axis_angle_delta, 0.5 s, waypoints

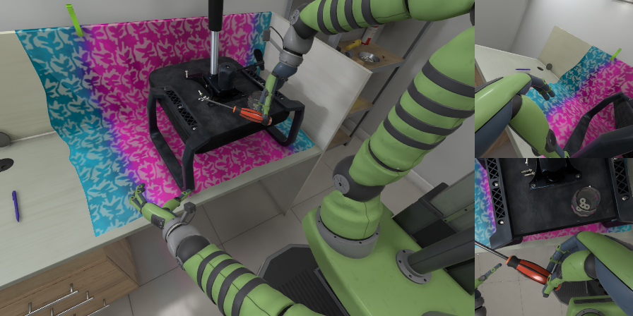R 180 -511 385, 57 55 -60, -28 -56 -78, 25, tips 15 22 147, 24 62 144, 6 63 144. L 493 -518 183, -40 -80 -45, -88 48 -7, 118, tips 15 28 141, 23 -110 144, 6 -110 144. Camera 537 -124 785, -39 -52 -76, -87 49 11

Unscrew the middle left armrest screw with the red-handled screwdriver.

right position: 0.0 0.0 0.0; rotation: -0.37 -0.92 0.16 0.1; gripper: 1.0; thumb: 0.4 3.7 -0.4; index: -0.4 -2.2 -0.9; middle: -0.1 -1.3 -0.5
left position: -6.5 -1.4 -4.5; rotation: -0.79 0.61 -0.05 26.8
